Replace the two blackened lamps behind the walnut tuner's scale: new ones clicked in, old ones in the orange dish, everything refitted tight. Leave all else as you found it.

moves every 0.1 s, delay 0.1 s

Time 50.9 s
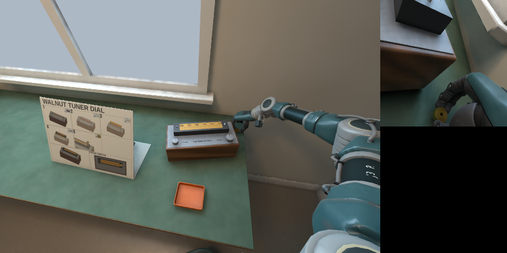C547 R562652386500600500418500557016t514531624i523562625m507563625r490543556l478542551e597568302

hold
hold
R499499499
hold
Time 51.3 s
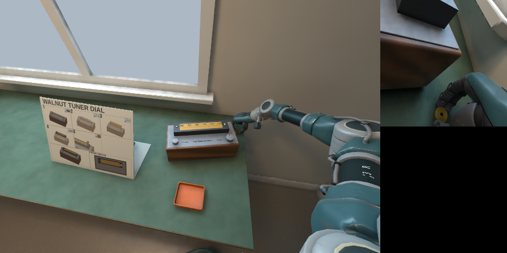C547 R563654386500600500418500558017t515531624i523563625m506563625r490543556l478542551e596569302

hold
hold
hold
R498499499
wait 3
Rt501514496i499492497m500493497
Rt500505499i500497499m500498499
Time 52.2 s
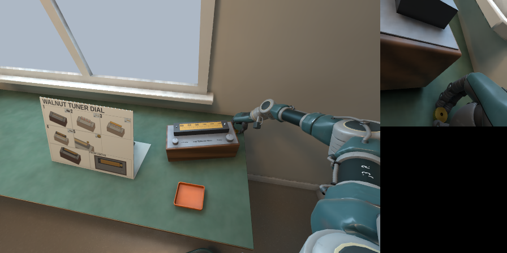C547 R562654386500600500418500558017t515531624i523563625m506563625r490543556l478542551e596569302

Rt500499500i500501500m500501500
Rt500499500i500502500m500501500
Rt500498500i499502500m500502500
Rt500498500i499502500m500502500
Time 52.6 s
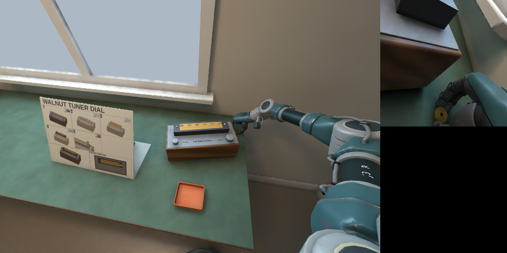C547 R562654386500600500418500557020t514529624i524564625m506565625r490543556l478542551e596569302

Rt500494500i500506500m500506500r500499501l500499501
Rt501493500i500506500m500505500r501497503l501498504
Rt501496500i501505500m500503500r500498506l500499503
Ri501501500r500499504l501498505
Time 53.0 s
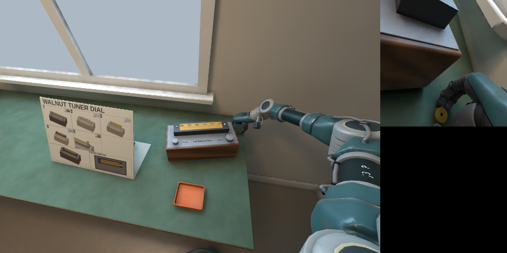C547 R562654386500600500418500557030t514525624i523570625m506570625r490541557l478541552e596569302

Rr500500503l500500503
R499494498r500500502l500500503
R498486498500501500500t500497500i500503500m500503500r500500502l500500502
R493473496500505500500t500491500i500508500m500509500r500500502
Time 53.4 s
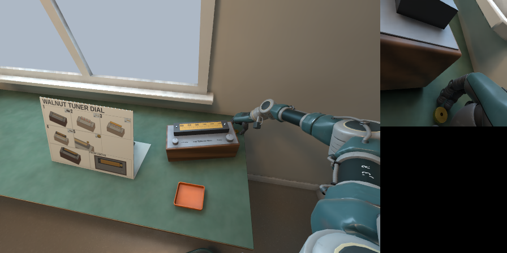C547 R562653386500600500418500557032t515523624i524571625m506570625r490540562l478540557e596569302

R488462494500510500500t500486500i500513500m500514500r500500502e513475491
R482453492500514500500t500486500i500513500m500514500r500500502l501500501e515469487
R479449491500516500500r500500502e513469489
R478449491500517500500
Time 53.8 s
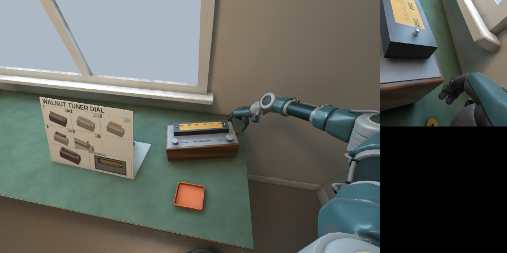C547 R558640385500600500426500567058t515511624i524583625m506584625r490540565l478540558e601560298

R478450491500518500500m500501500l500499501
R477453490500518500500
R473458489500518500500
R465471486499518500500
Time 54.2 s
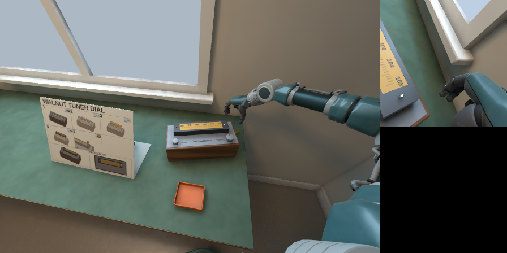C547 R550620381501600501443500582066t515506624i524587625m506587625r490540566l479539560e605550294

R456485483499518500500
R450495481500517500500
R448499480500517501500
R448500479500517501500e473492527
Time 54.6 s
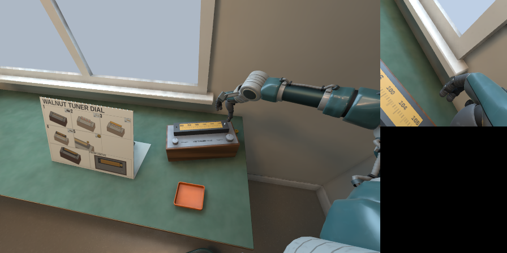C547 R534612376501600500465500594066t515506624i524587625m506587625r490540566l479539560e602547297

R450500480500517500500
R459499484500514500500
R470500488500510500500
R485500493500506500500
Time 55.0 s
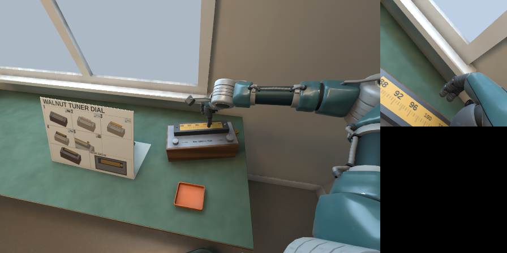C547 R515613368501600500486500599066t515506624i524587625m506587625r490540566l479539560e591544308

hold
hold
hold
hold
